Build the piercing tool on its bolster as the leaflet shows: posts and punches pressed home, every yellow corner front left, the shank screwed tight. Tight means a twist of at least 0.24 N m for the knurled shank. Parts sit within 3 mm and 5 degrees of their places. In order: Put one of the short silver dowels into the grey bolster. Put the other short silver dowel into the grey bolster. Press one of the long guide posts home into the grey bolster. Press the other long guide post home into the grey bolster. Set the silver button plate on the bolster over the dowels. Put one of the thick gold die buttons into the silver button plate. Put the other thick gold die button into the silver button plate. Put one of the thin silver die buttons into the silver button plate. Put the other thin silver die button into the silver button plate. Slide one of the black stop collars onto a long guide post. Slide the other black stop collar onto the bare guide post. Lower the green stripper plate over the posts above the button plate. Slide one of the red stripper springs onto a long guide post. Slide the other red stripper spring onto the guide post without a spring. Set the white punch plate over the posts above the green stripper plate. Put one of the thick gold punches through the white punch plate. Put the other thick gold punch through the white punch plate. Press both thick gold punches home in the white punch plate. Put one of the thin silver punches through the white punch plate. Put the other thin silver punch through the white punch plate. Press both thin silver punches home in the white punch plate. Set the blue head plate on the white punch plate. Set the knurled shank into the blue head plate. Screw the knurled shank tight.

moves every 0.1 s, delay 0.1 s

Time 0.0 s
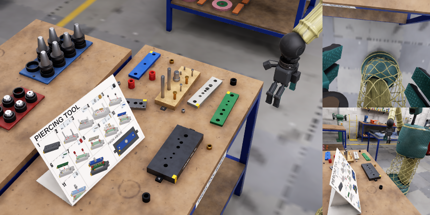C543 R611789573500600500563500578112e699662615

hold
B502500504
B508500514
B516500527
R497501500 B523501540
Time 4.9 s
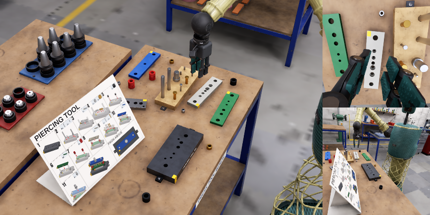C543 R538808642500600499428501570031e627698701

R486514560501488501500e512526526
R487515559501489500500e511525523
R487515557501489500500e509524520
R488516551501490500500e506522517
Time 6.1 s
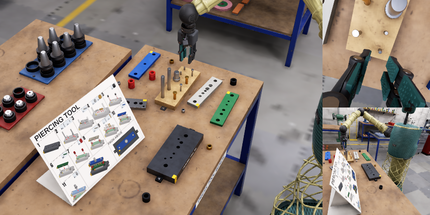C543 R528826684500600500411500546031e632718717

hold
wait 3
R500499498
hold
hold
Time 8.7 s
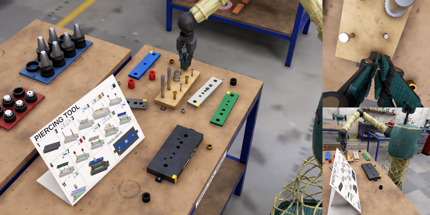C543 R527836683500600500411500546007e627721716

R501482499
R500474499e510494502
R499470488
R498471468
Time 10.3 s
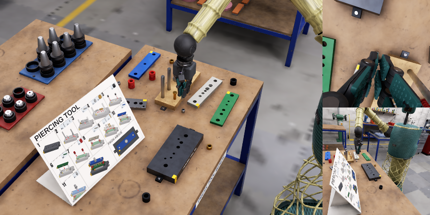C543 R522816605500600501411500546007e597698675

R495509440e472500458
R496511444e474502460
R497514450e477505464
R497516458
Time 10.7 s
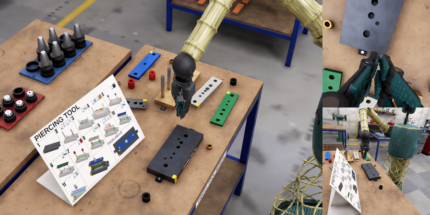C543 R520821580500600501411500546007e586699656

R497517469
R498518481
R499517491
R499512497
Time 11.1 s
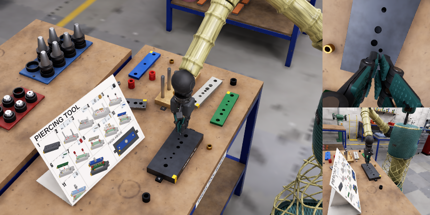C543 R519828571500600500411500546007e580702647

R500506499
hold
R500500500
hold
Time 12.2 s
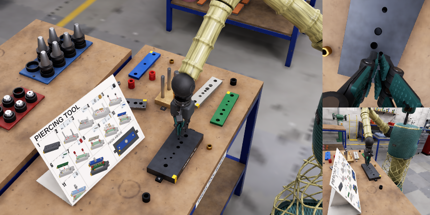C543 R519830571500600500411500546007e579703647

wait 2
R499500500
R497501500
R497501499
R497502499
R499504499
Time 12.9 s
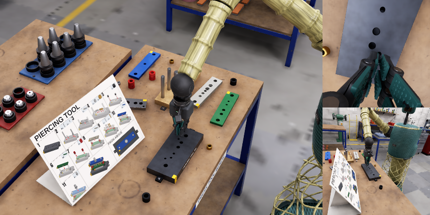C543 R518831571500600500411500546007e579703647

R500505500
R500505500e498505503
R500505500e497505503
R500505500e498503500
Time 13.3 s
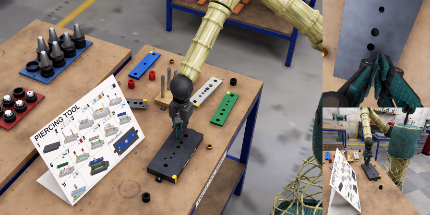C543 R518833570500600500411500546007e578705647

R500505500
R500505500
R500505500
R500504500
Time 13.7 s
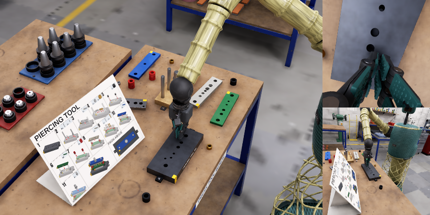C543 R518835571500600500411500546007e577706646

R500503500
hold
hold
R500501500500500500523
R500500500
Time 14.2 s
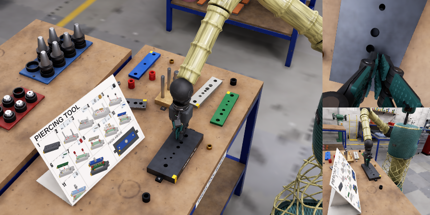C543 R518836571500600500411500546007e576706646

hold
R500498499
R501493499
R501487501
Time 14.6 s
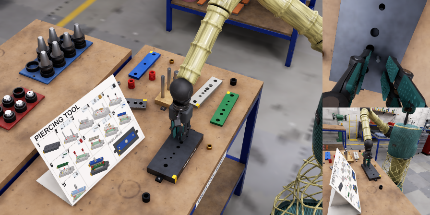C543 R518836571500600500411500546030e577706646

R500478508
R501471517
R502467531e522487532
R502466545e527489542
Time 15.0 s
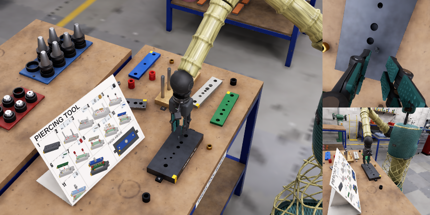C543 R518827574500600500411500546030e581702650

R502470554e530491545
R503473557e532494544
R503476559e533497543
R503479560e532500542
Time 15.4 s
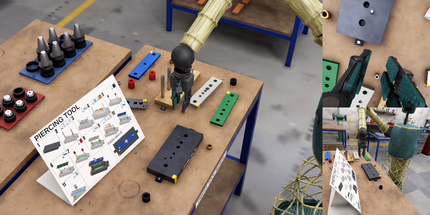C543 R519814596499600500411500546030e594698669

R503482562e532502540
R503486563e532504538
R503490563e531507536
R503493564e530510535
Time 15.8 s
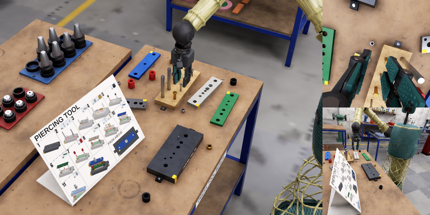C543 R520805626500600499411500546030e612700691

R504499564e527513532
R503505563e525515530
R503514562e521518528
R503523558e516520524
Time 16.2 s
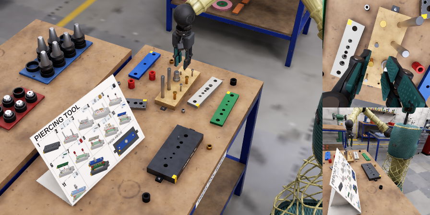C543 R522805653500600499411500546030e623707705

R502534548e509522519
R502542537e502522514
R501544524e495519509
R501540512e491515504
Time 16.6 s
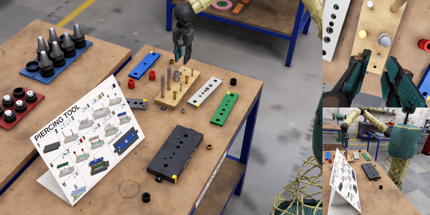C543 R522821673500600499411500546030e625716712

R501533504e491512501
R501526500
R500517499
R500510499
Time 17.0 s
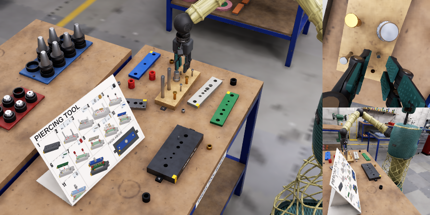C543 R523834675500600500411500546030e621720712

R500505499
hold
hold
hold
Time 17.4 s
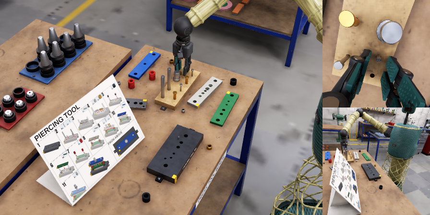C543 R523836675500600500411500546030e621721712

R500499499500500500470
hold
hold
hold
hold
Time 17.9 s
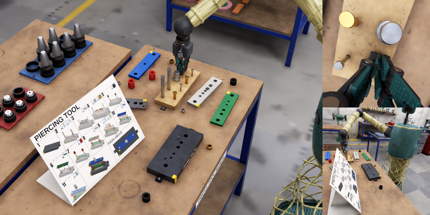C543 R523836675500600500411500546007e621721712

hold
R501497499
R501491499
R500480500
R500468500e511491502
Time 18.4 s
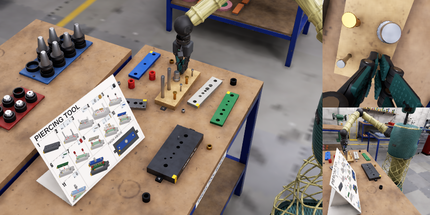C543 R523832675500600500411500546007e622719712

R499459492e510487499
R497453480e505480492
R494454466e497476484
R493460454e489476478
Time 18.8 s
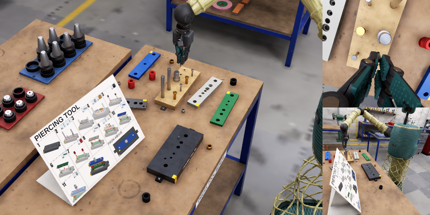C543 R522816669499600500411499546007e625714711

R492471446e482479474
R491479442e478481472
R491487440e475484470
R491492438e473486468
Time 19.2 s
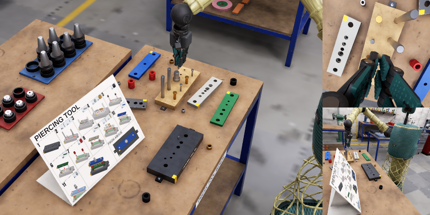C543 R518804643500600501411500546007e615702696

R492497438e472489466
R492501438e471491464
R491504438e471494463
R491506438e470496462
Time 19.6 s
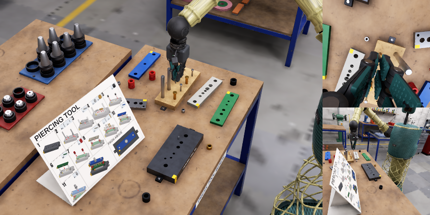C543 R514803616500600501411500546007e603698680

R491509439e471498461
R491510439e471500459
R491513439e471503458
R491515440e472505457
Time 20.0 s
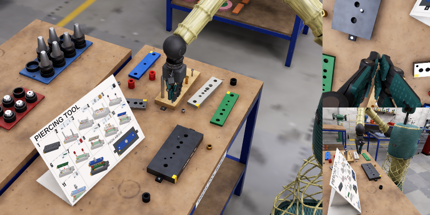C543 R511808589500600501411500546007e590697662

R491517441e473508456
R491519441e474511455
R492521444e475513456
R492522448e478514459
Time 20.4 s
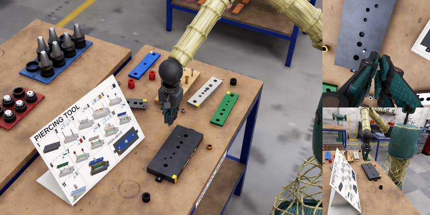C543 R507816564501600501411500546007e578702642

R493522454e481515463
R495523462e484515469
R496522473e487514477
R497521483
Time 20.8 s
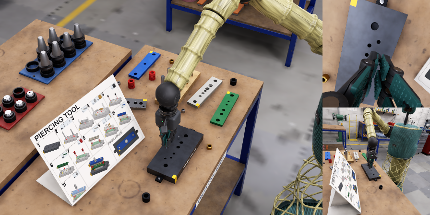C543 R505824548501600500411500546007e572707630

R498517492
R499512497
R500506500
hold
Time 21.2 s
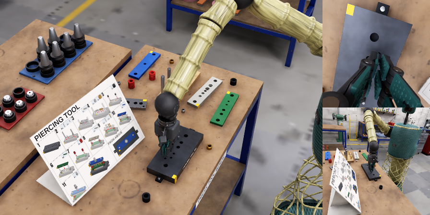C543 R504831545500600500411500546007e569711624

hold
R500500500
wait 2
R500501501
R500503501
R500504500
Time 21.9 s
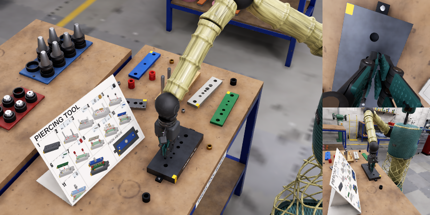C543 R504832545500600500411500546007e568712625

R500504499
R500505500
R500505500
R500505500
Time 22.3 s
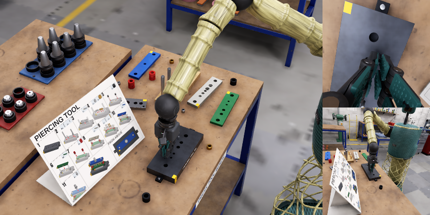C543 R504834545500600500411500546007e568713624

R500505500
R500505500
R500505500
R500503500
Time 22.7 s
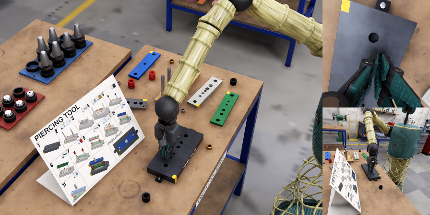C543 R504836545500600500411500546007e567714624

R500503500
hold
hold
R500501500500500500529
R500500500
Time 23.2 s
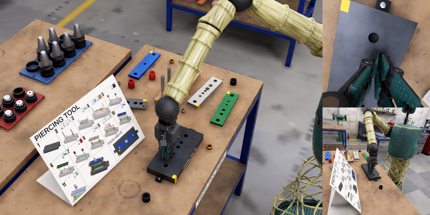C543 R504836545500600500411500546007e567714624

hold
R501498500
R501493500
R500487501e503495504
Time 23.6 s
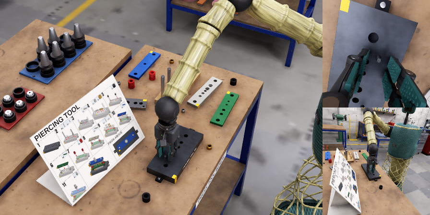C543 R504836545500600500411500546036e568713624

R499478506e506491510
R499471515e510486517
R499466529e515483527
R499464542e518482536
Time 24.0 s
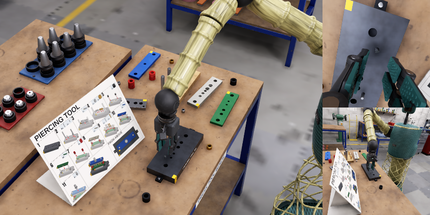C543 R504827548500600500411500546036e570709628

R498466550e520484541
R497469554e521487542
R497473555e521491541
R497475556e521493540
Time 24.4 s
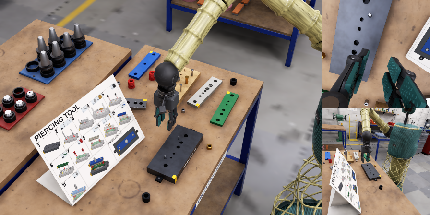C543 R503813569499600499411500546036e579702645

R497477557e522495539
R498479559e522497538
R497482559e522499537
R497485559e520501535
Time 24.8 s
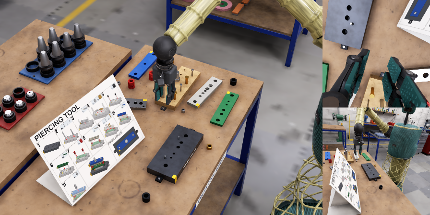C543 R502802597500600499411500546036e591700667

R497490558e519504532
R497495556e517506529
R498503551e513509526
R498511545e509510522
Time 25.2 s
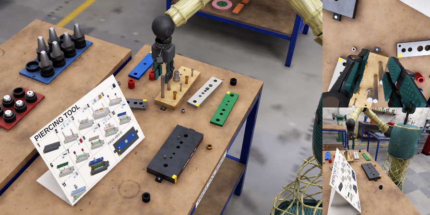C543 R501798619500600499411500546036e598701678

R499521527e501511512
R499529508e494512504
R500539499e488514499
R500545498e486516498
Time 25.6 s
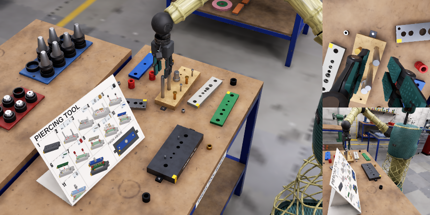C543 R500806632500600499411500546036e599706684

R501545499e487517499
R501539500e488516499
R501530500e491513499
R501523499e492510499
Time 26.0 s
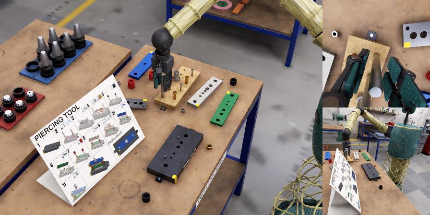C543 R500827632500600500411500546036e592715684

R500515499e495507499
R500511499e496505499
Re498503500
hold
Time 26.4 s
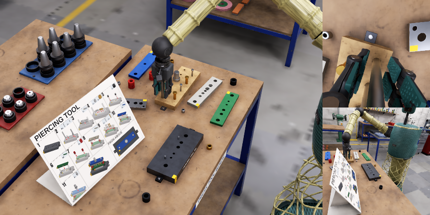C543 R500833631500600500411500546036e591717683

R500502500
hold
R501502500500500500464
hold
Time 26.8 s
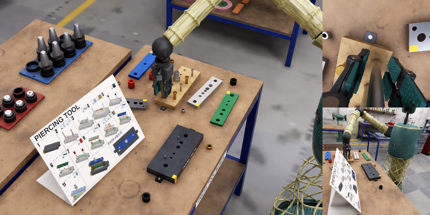C543 R500833631500600500411500546031e591717683

hold
hold
R500501499
R500497499
R500490499
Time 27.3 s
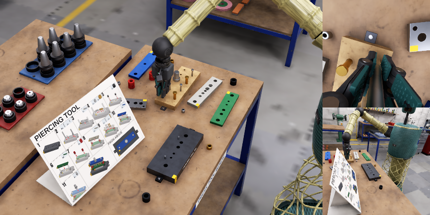C543 R500833631500600500411500546012e591717683

R500478500
R501469498
R504468489e507486497
R508472478e505485493
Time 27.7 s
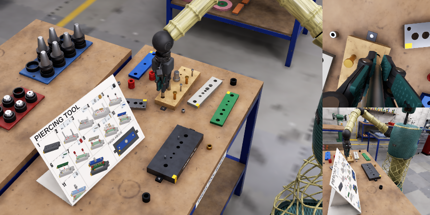C543 R500823631499600499411500546012e593713684

R514478464e501483486
R518482453e498482481
R521488446e495483476
R521493444e493485474
